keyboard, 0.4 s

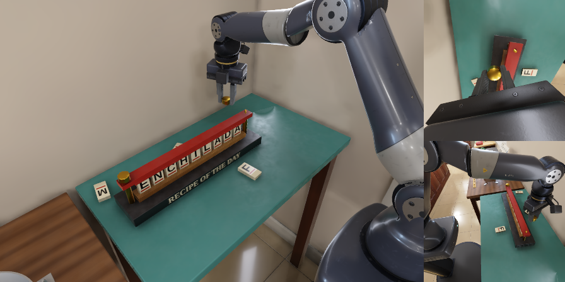R 31 460 785, -1 100 2, 91 2 -41, 29. Camera 626, -2 62 78, 100 3 0

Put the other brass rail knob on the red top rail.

> d41 r14 s5 q27 x14
